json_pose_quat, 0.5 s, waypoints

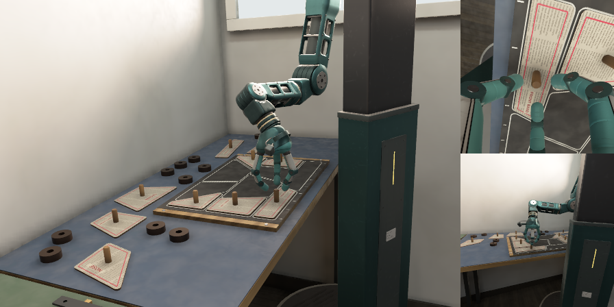R -42 335 888, 0 0 -100, 98 22 0, 42, tips 0 -29 152, 25 15 152, -25 15 152. Base. Camera -878 1044 1287, 80 -54 -27, -58 -82 -6
{"arm": {"position": [-0.042, 0.335, 0.888], "rotation": [0.001, -0.625, -0.781, 0.001], "gripper": 0.042, "thumb": [0.000, -0.029, 0.152], "index": [0.025, 0.015, 0.152], "middle": [-0.025, 0.015, 0.152]}, "base": [0.000, 0.000, 0.000]}

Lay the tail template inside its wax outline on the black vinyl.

{"arm": {"position": [0.045, 0.295, 0.923], "rotation": [0.004, -0.740, -0.672, 0.010], "gripper": 0.048, "thumb": [0.000, -0.032, 0.152], "index": [0.028, 0.016, 0.152], "middle": [-0.028, 0.016, 0.152]}}
